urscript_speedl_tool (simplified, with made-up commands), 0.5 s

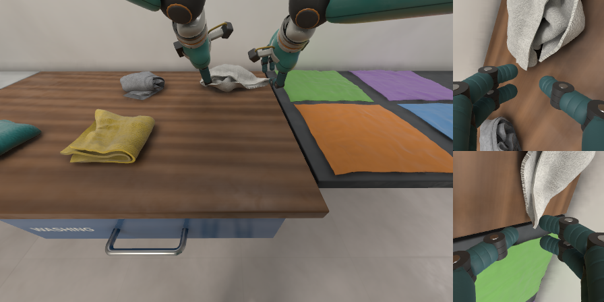R 130 172 492, 0 70 71, -26 -69 68, 21, tips 0 -19 145, 12 19 146, -12 19 146. L -66 156 481, -1 67 74, 34 70 -63, 21, tips 0 20 145, 12 -19 146, -12 -19 146. Base. Head 0 45. Camera 1035, 0 71 71, 100 0 0

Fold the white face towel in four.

right: speedl(in_tool([0.004, 0.019, 0.069, -0.03, 0.00, 0.08]), a=5)
right: rq_move(208)
right: set_thumb([0.000, 0.000, 0.000])
right: set_index([0.000, 0.000, 0.000])
right: set_middle([0.000, 0.000, 0.000])
left: speedl(in_tool([0.020, -0.013, 0.052, 0.07, 0.03, -0.06]), a=5)
left: rq_move(207)
left: set_thumb([0.000, 0.000, 0.000])
left: set_index([0.000, 0.000, 0.000])
left: set_middle([0.000, 0.000, 0.000])
set_base([0.000, 0.000, 0.000])
set_head([0.00, 0.00])
